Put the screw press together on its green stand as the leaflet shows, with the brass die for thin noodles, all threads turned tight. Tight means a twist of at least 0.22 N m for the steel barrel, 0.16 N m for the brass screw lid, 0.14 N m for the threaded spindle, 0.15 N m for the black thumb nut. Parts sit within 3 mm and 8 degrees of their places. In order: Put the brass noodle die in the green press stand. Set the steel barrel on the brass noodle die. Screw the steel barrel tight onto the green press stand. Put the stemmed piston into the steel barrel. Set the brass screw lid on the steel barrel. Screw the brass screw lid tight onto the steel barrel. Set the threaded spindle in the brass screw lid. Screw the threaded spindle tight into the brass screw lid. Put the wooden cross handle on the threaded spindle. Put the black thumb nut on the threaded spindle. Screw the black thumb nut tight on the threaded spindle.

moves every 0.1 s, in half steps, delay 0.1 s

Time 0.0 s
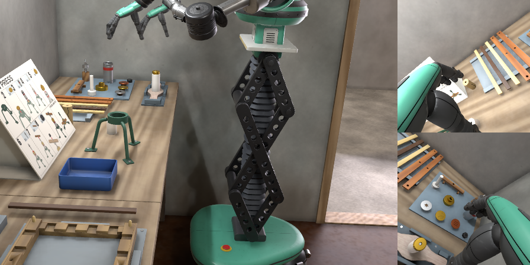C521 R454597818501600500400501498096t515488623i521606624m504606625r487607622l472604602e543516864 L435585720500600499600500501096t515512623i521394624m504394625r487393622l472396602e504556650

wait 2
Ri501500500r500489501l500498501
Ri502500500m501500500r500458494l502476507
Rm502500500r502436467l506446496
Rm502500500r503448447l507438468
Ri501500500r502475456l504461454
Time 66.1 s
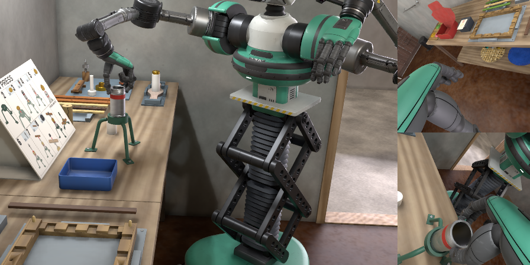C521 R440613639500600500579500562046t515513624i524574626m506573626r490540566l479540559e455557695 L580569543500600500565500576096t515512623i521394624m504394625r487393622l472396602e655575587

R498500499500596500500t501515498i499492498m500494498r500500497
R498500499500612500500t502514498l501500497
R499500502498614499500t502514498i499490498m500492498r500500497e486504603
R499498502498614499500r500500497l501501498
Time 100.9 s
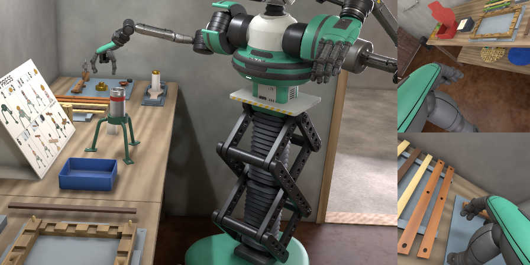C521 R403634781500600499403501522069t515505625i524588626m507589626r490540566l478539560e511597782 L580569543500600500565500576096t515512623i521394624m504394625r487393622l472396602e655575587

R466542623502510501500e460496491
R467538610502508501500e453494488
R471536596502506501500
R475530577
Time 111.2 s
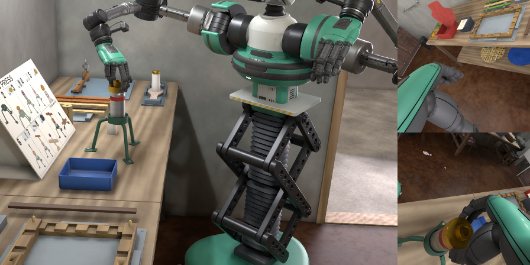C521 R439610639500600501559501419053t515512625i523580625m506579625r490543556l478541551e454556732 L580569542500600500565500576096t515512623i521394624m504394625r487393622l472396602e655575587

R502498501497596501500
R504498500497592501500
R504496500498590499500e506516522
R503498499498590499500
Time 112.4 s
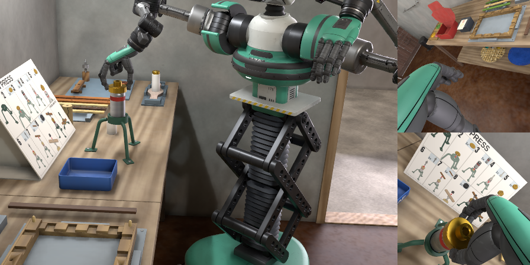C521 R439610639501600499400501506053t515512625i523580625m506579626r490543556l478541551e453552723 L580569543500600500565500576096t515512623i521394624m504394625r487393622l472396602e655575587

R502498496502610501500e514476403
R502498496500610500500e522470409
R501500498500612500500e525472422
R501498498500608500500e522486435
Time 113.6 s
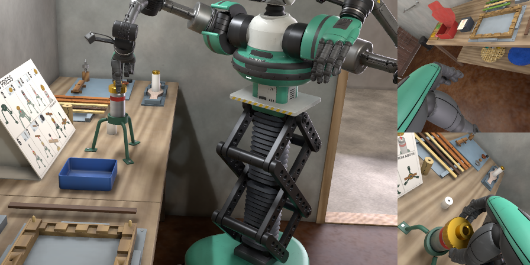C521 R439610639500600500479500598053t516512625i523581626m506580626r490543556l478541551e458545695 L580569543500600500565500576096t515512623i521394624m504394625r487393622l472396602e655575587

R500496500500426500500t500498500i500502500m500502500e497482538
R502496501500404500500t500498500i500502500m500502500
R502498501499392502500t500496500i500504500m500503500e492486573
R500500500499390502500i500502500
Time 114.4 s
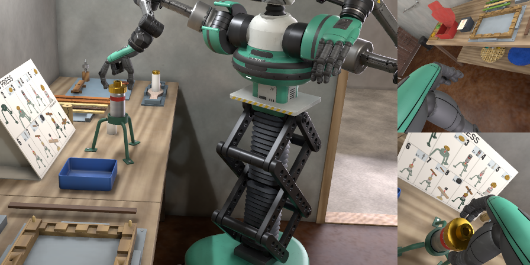C521 R439610639501600500400501500063t515507625i523585625m506585626r490542557l478541552e455546723 L580569542500600500565500576096t515512623i521394624m504394625r487393622l472396602e655575587

R499498502499390502500r500500504l501497504
R497500501499394502500r500500504l501498503
R497500501498400499500r500500502l501499503
R497500501499406497500r500500502
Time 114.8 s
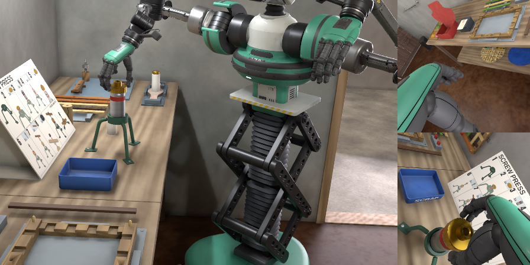C521 R439610639500600501432500427062t515508625i523585625m506585626r490541563l479538557e457559742 L580569543500600500565500576096t515512623i521394624m504394625r487393622l472396602e655575587

R497500501498408499500r500500502
R498500499500410500500r500500502l500500501
R498500499501408498500
R498500499501402498500r500499501l500500501
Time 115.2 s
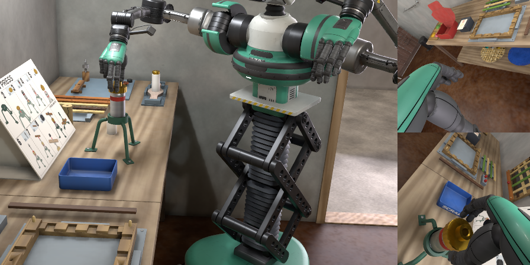C521 R439610639499600501495501400062t515508625i523585625m506585626r490541565l479539558e457562745 L580569543500600500565500576096t515512623i521394624m504394625r487393622l472396602e655575587

R498500499500396500500
R501500498500394500500
R503500499500392500500e481490404
R503500499500390500500
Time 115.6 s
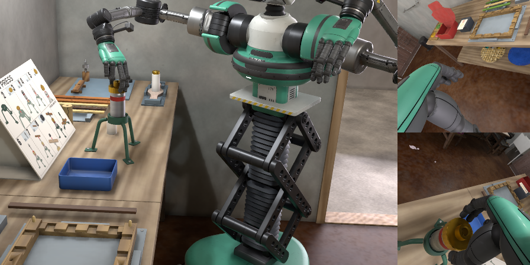C521 R439610639499600500565501424062t515508625i523585625m506585626r490540566l478539559e453561731 L580569543500600500565500576096t515512623i521394624m504394625r487393622l472396602e655575587

R502500501500388500500
R502502501502390501500e504488391
R500502500504390502500
R500498500503390503500e519484412
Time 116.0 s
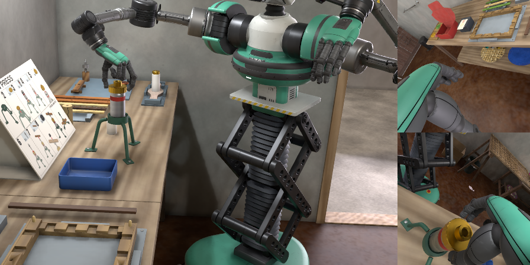C521 R439610639500600499600500496062t515508625i523585625m506585626r490540566l478539559e452559709 L580569542500600500565500576096t515512623i521394624m504394625r487393622l472396602e655575587

R501500503501400503500e518478434
R499498502501440503500
R499498502504480502500
hold
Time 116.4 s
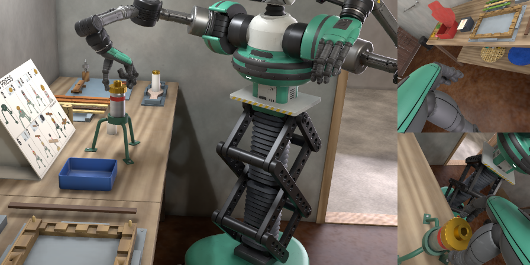C521 R440610638500600499581500559062t515508625i523585625m506585626r490540566l478539559e455556696 L580569542500600500565500576096t515512623i521394624m504394625r487393622l472396602e655575587

hold
hold
Rt500499500
Rt500503500i500495500m501495500
hold
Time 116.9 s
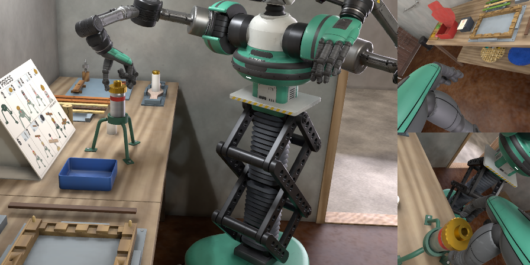C521 R439610639500600500580500559062t515508625i523585625m506585626r490540566l478539559e455556695 L580569542500600500565500576096t515512623i521394624m504394625r487393622l472396602e655575587

R497500501500504500500i500495500m500494500
R498500499500508500500t500499500i500495500m500494500
R500500500500516500500i501500500m500494500
R500498500500530500500t501503500i500498500m500497499e497494516
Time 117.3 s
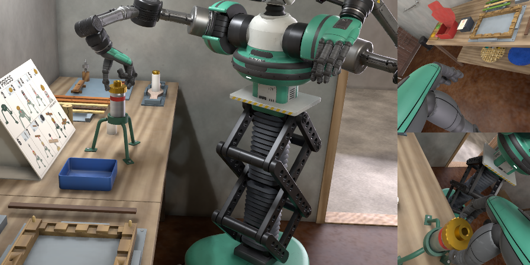C521 R439610639500600500582500557056t514510625i524581626m506580626r490540566l478539559e455556695 L580569542500600500565500576096t515512623i521394624m504394625r487393622l472396602e655575587

R498500499498562499500t501509499i500496499m500496498r500500497l501501498
R498500499497594501500t501514499i499494500m499494498
R497500501500610500500t501512499i499494499r500500497l501501497e484504591
R497500503499614497500t501513499i499492500m500491499r500500497l501500497
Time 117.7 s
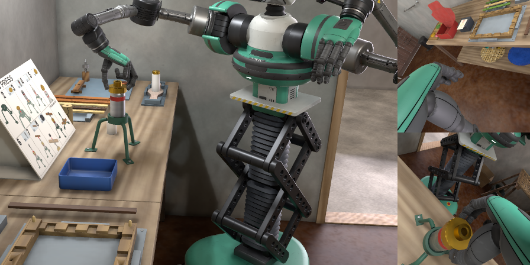C521 R439610638499600500599501517053t515511624i524580625m506578625r490540564l479539558e453556703 L580569542500600500565500576096t515512623i521394624m504394625r487393622l472396602e655575587

R497500503498614499500r500500497e500500611
R499500502498614499500i499491499m500491498r500500497l500500498
R499500502498614499500r500500497l500500498
R498500504498612499500e520508598
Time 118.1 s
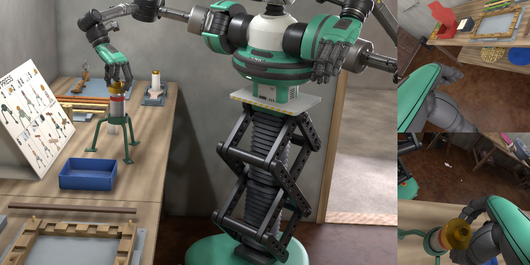C521 R439610638499600501578501438052t514511624i524579626m506578626r490540561l479539555e453557725 L580569542500600500565500576096t515512623i521394624m504394625r487393622l472396602e655575587

R498500504498604499500i499493499r500501497l500501498
R501500503498598499500
R501500503498594499500
R503500503497592501500t503513499r500501499l500501499
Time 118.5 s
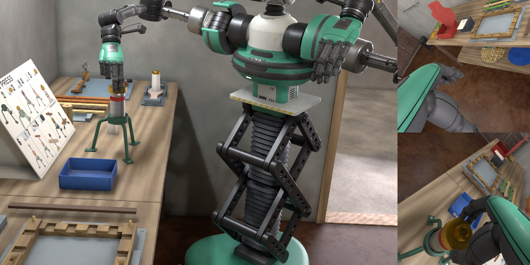C521 R439610639500600501511501401052t513512624i524579625m506578625r490541558l479540552e457559742 L580569542500600500565500576096t515512623i521394624m504394625r487393622l472396602e655575587

R503500503499592502500e502510510
R504500502500594500500e494510489 Le498506499
R504500502500596500500r500501499l500501499
R504500502500602500500
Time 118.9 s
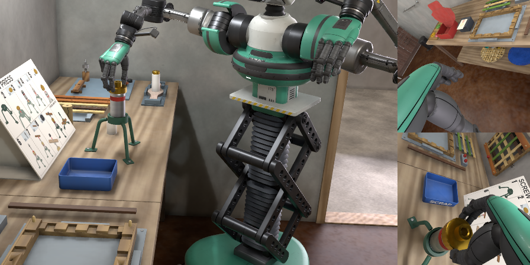C521 R439610639501600501445501416052t513512624i524579625m506578625r490541557l478541552e457561745 L580569542500600500565500576096t515512623i521394624m504394625r487393622l472396602e655575587

R504500500500610500500e482460420
R504500500500612500500
R505500498502612501500e491460391
R505500498502614501500e499460386
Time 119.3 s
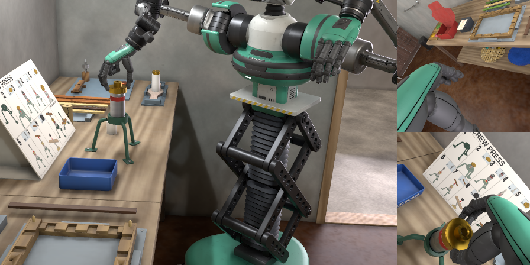C521 R439610639501600499402501480052t514512624i524579625m506578625r490542556l478542551e454554730 L580569543500600500565500576096t515512623i521394624m504394625r487393622l472396602e655575587

R503500497502614501500
R503500497502612501500e510484402
R503500497502612501500e518480408
R503500497501614498500e524474419
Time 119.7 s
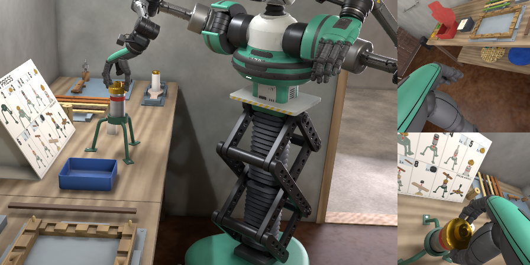C521 R439610640500600499420501560052t513512624i524579625m506578625r490542556l478542551e454549708 L580569543500600500565500576096t515512623i521394624m504394625r487393622l472396602e655575587

R502500496501610498500e522486429
R502500496502574501500
R502500496500530500500
R501500498500508500500
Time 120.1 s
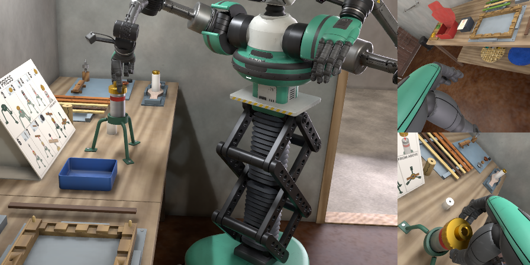C521 R439610639500600500480500598052t514512624i524579625m506578625r490542556l478542551e458546695 L580569543500600500565500576096t515512623i521394624m504394625r487393622l472396602e655575587

hold
hold
R500500496500494500500t502510499i499493499m501493499r499501500
R499500497500484500500t501504500i500497500m500497500r500501500
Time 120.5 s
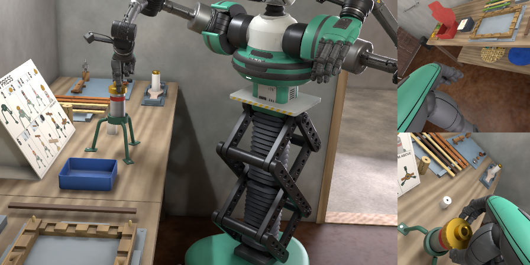C521 R439610639500600500484500599052t514512624i524580625m506578625r490542556l478542551e458546694 L580569543500600500565500576096t515512623i521394624m504394625r487393622l472396602e655575587

R499500497500470500500t500499500i501500500m500500499r500499500
R499500497500452500500t499499500i500501500m500501500r500499500
R499500497500424500500t500498500i500501500m500501500e497482538
R498500499500402500500t500497500i499502500m500502500
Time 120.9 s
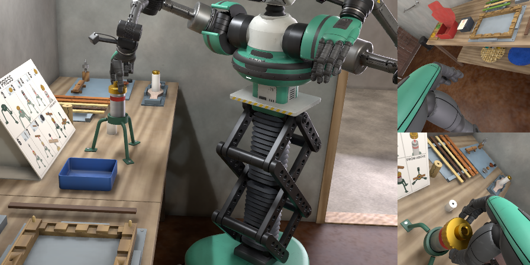C521 R439610639500600500463500593055t514511624i524581625m506580625r490542556l478542551e458545697 L580569543500600500565500576096t515512623i521394624m504394625r487393622l472396602e655575587

R500498500500392500500t500496500i500503500m500503500e492486573
R500498500499390502500i500504500
R500498500499390502500i500502500m500502500
R500500500500390500500t501500500m500502500r500498503l500499501e489542606
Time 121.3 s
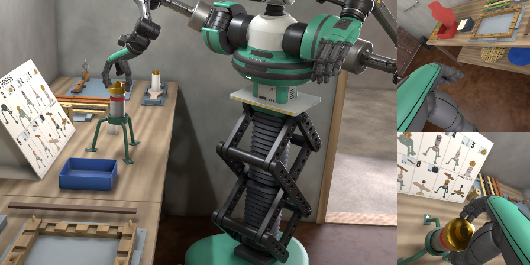C521 R439610639500600500409500540062t514508624i524585625m505583626r490542556l478542551e456542712 L580569542500600500565500576096t515512623i521394624m504394625r487393622l472396602e655575587

R500500500500390500500m501502500r500499506l501498505
R499500502499392502500r500499505l501498507e501568607
R499498502499392502500t500501500r500500503
R497500503500392500500r500500502l500500503
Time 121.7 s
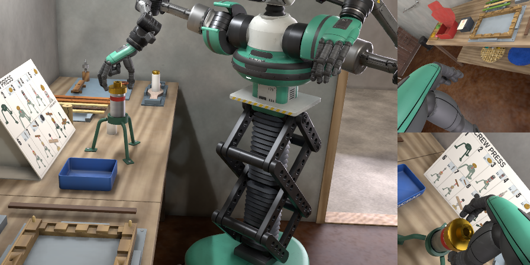C521 R439610639500600500408500460063t515507624i524585625m506585626r490540561l479540555e455553734 L580569543500600500565500576096t515512623i521394624m504394625r487393622l472396602e655575587

R497500501498398499500r500500502l500500502
R497500501498406499500r500500502
R497500501498410499500r500500502
R498500499501410498500r500500502l500499501
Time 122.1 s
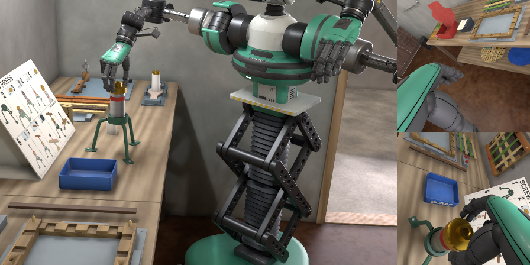C521 R439610639500600501462501408063t515508624i524585625m506586626r490540564l478540559e458562746 L580569543500600500565500576096t515512623i521394624m504394625r487393622l472396602e655575587

R498500499501408498500r500500502
R498500499500402500500
R498500499500396500500l501500500
R501500498500392500500
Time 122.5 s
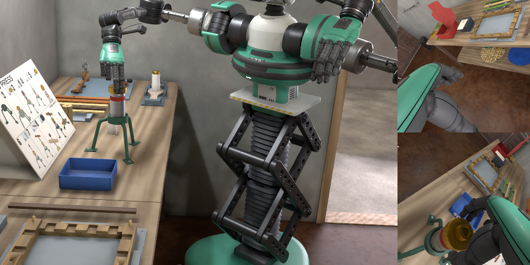C521 R439610639500600501530501405063t515508624i524585625m506586626r490540566l478539560e456561740 L580569543500600500565500576096t515512623i521394624m504394625r487393622l472396602e655575587

R503500499500390500500e481490402
R503500499500390500500
R500498500500390500500e497490392
R502500501502390501500
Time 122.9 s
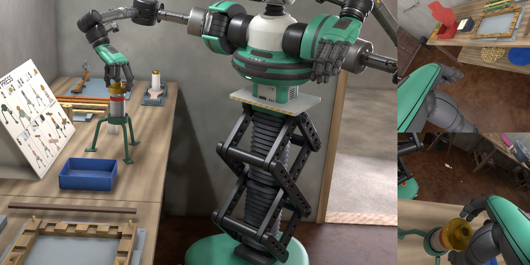C521 R439610639499600499590500456063t515508624i524585625m506586626r490540566l479539560e452560720 L580569542500600500565500576096t515512623i521394624m504394625r487393622l472396602e655575587

R502500501504390502500e514488399
R501502503504390502500
R499498502501400503500e518480434
R499500502503440503500
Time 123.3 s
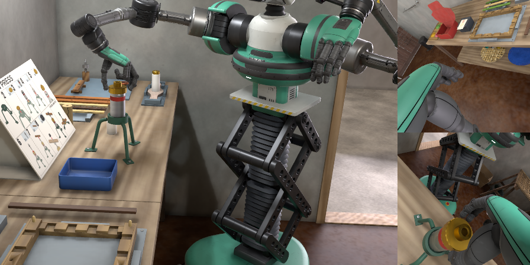C521 R439610639501600499596500527063t515508624i524585625m506586626r490540566l479539560e453558700 L580569542500600500565500576096t515512623i521394624m504394625r487393622l472396602e655575587

R499498502503480503500
R499500502502496501500
hold
hold
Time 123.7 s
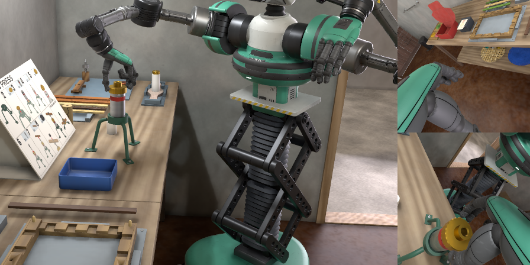C521 R439610639500600500580500560063t515508624i524585625m506586626r490540566l479539560e455556695 L580569543500600500565500576096t515512623i521394624m504394625r487393622l472396602e655575587

R500500500500502500500t500503500i500497500m500496500
R500498500500504500500t500505500i500495500m500495500
R499498502500504500500i500495500m500495500
R499500502500508500500t500504500i500495500m500494500
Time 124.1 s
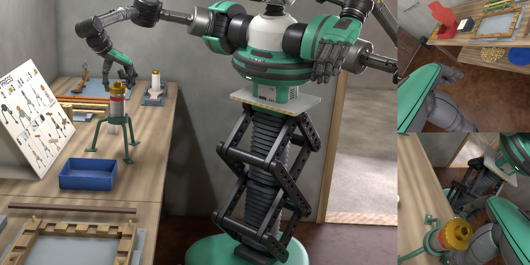C521 R439610639500600500581500559058t515510624i524583625m506583626r490540566l479539560e455556695 L580569542500600500565500576096t515512623i521394624m504394625r487393622l472396602e655575587

R500500500500516500500t500499500i500495500m500494500
R500500500500530500500t501500500i500499500m500499500
R500500500500562500500t501505500i499498500m500498499r500500499e490500537
R498500499499594502500t501512499i499496499m500496498r500500497l500500498
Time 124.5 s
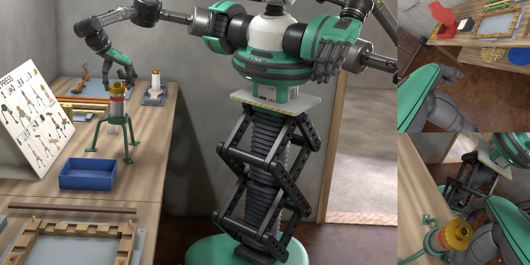C521 R439610639500600500588500548055t514510624i524580626m507579626r490540566l479539560e454557697 L580569542500600500565500576096t515512623i521394624m504394625r487393622l472396602e655575587

R497498501500610500500t502515498i499494499m500494498e484500591
R497498503498612499500t502514499r500500497l501500497
R498498504498612499500t502514499i500493500m500493499r500500497e500500611
R501498503498614499500l501501497
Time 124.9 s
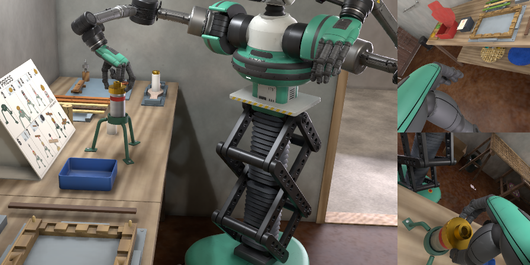C521 R439610638499600501597501475052t514513624i524580625m507579625r490540563l479539557e452557714 L580569542500600500565500576096t515512623i521394624m504394625r487393622l472396602e655575587

R501498503498614499500r500500497e516504609
R501498503496612498500i499493499r500500497l500500498
R501498503496606498500t504513498l500500498
R501498503498598499500r500501497l500500498
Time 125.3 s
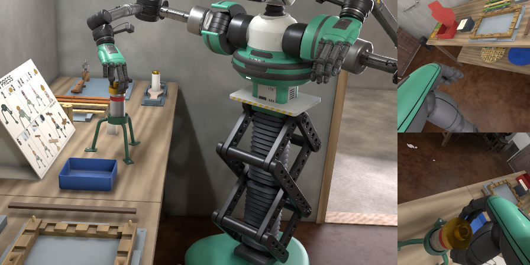C521 R439611639500600501546501411052t513513624i524580626m507579625r490540560l479540554e455558736 L580569542500600500565500576096t515512623i521394624m504394625r487393622l472396602e655575587

R504498502498592499500
R504498500497590501500
R504498500499592502500t503513499m499492498r499501499l500501499
R504498500500594500500e494502489
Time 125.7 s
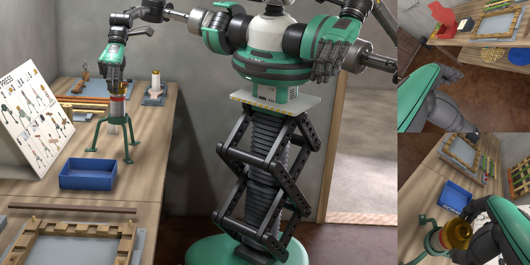C521 R438611639501600500477501403052t514512624i524580625m507579626r491541557l479540552e458561746 L580569543500600500565500576096t515512623i521394624m504394625r487393622l472396602e655575587

R504498500500596500500
R504498500500602500500r500501499l500501499
R505498498500610500500
R503498497501612503500
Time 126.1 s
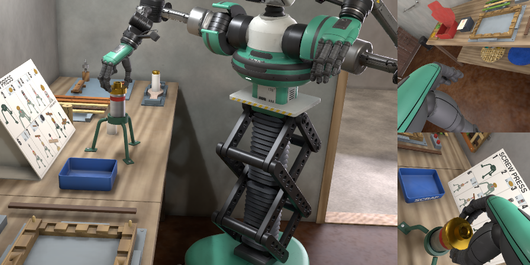C521 R439611639501600500418501442052t514512624i523580625m506579625r490542556l478541552e456559740 L580569543500600500565500576096t515512623i521394624m504394625r487393622l472396602e655575587

R503498497501612503500e490460389
R503498497502614501500e498462390
R502498496502614501500
R502498496502612501500e511482400
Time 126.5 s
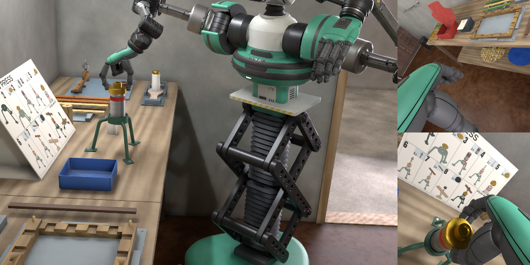C521 R439611640501600499403501522052t514512624i523580625m506579625r490542556l478542551e453551719 L580569543500600500565500576096t515512623i521394624m504394625r487393622l472396602e655575587

R502500496500612500500e520474410
R502498496500614500500e524474419
R502498496503610499500e523486427
R500498496503574499500
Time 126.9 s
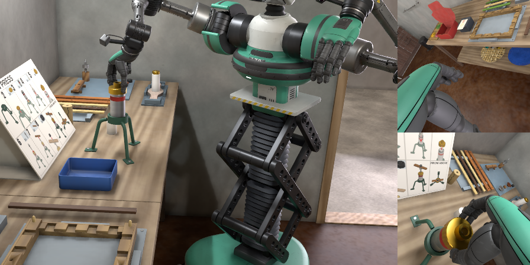C521 R439611640500600499452501588052t514512624i523580625m506579625r490542556l478542551e457546700 L580569543500600500565500576096t515512623i521394624m504394625r487393622l472396602e655575587

R499498497500530500500e506496485
hold
hold
R499498497500494500500t502511499m501493499r500501500
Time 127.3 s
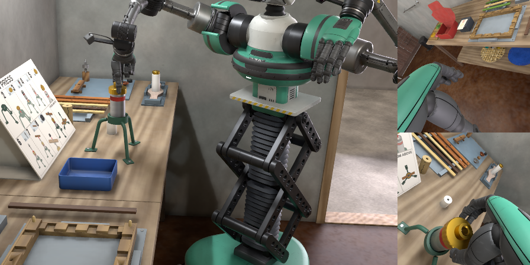C521 R439611639500600500483500599052t514513624i523580625m506579625r490542556l478542551e458546694 L580569543500600500565500576096t515512623i521394624m504394625r487393622l472396602e655575587

R499498497500486500500t501505500i500497500m500497500
R499498497500470500500t499500500i500501500m500501500r500499500
R498498499500452500500t499499500i500501500r500499500
R498498499499426502500t500498500i500501500m500502500e497482538
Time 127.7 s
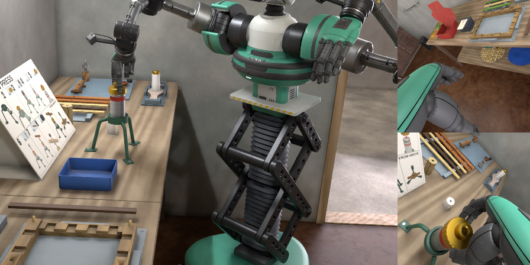C521 R439611639500600500472500596054t514512624i523581625m506580626r490543556l478542551e458545695 L580569543500600500565500576096t515512623i521394624m504394625r487393622l472396602e655575587

R498498499499402502500t500497500i500502500m500502500
R500498500502392501500t500496500i500503500m500503500
R500500500502390501500e490500583
R500500500500390500500e487522599
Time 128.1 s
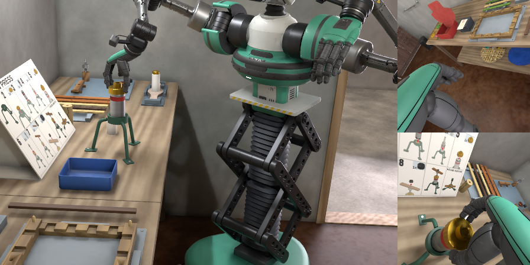C521 R439611639500600500419500558059t514509624i524584625m505583626r490542556l478542551e457542707 L580569542500600500565500576096t515512623i521394624m504394625r487393622l472396602e655575587

R502500501500392500500m500501500r500500503l500498504e484552611
R499500502499392502500t501500500m501501500r500499503l500499503
R497498503499392502500r500499507l501498506
R499500502500390500500
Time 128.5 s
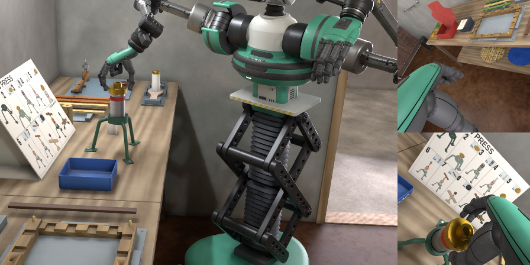C521 R439611639500600500402500480063t514508624i524585625m506585626r490541558l478540554e455551729 L580569542500600500565500576096t515512623i521394624m504394625r487393622l472396602e655575587

R499500502500392500500l500500503
R497500501498400499500r500499503l500500502
R497500501498406499500r500500502l500500502
R498500499499408497500r500500502
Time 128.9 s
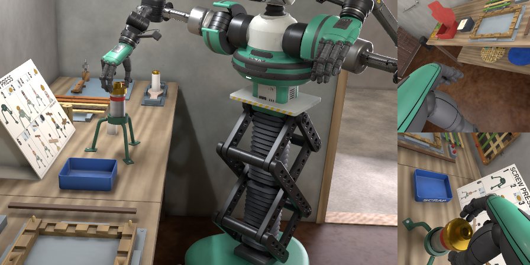C521 R439611639499600501446501416063t515508624i524585625m506585626r490540564l478540558e457561744 L580569543500600500565500576096t515512623i521394624m504394625r487393622l472396602e655575587

R498500499501410498500
R498500499500408500500
R498500499500402500500
R498500499500396500500
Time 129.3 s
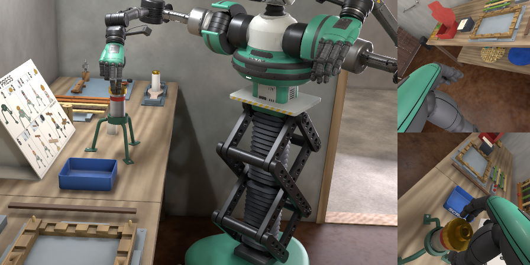C521 R439611639499600501512501401063t515508624i524585625m506585626r490540566l478539559e457562743 L580569543500600500565500576096t515512623i521394624m504394625r487393622l472396602e655575587

R500500500501392498500
R503500499501390498500e483488403
R503500499500390500500
R500500500500390500500
